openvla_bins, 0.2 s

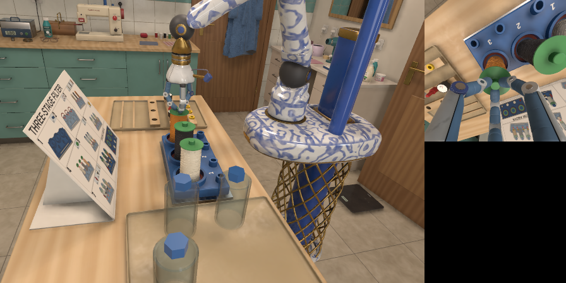R -111 -116 963, -9 87 49, -67 31 -67, 14, tips 0 -15 146, 13 8 145, -13 7 145. Base. Camera 552, 9 -87 -49

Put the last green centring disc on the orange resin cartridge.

128 128 128 128 128 128 22 128 125 130 131 130 130 125 130 129 128 128 128
